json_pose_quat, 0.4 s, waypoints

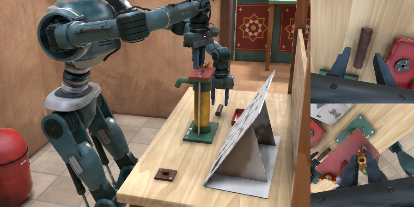R 485 -53 290, 0 1 -100, -49 -87 -1, 16. L 533 179 62, 0 0 -100, 100 0 0, 44. Base. Camera 743 -1390 681, -28 89 -37, 96 29 -3
{"right": {"position": [0.485, -0.053, 0.290], "rotation": [0.003, -0.968, 0.251, 0.001], "gripper": 0.016}, "left": {"position": [0.533, 0.179, 0.062], "rotation": [0.000, -0.708, -0.706, -0.002], "gripper": 0.044}, "base": [0.000, 0.000, 0.000]}

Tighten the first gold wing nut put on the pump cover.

{"right": {"position": [0.486, -0.057, 0.289], "rotation": [0.003, -0.968, 0.252, 0.001], "gripper": 0.007}, "left": {"position": [0.533, 0.179, 0.059], "rotation": [0.000, -0.709, -0.705, -0.003]}}
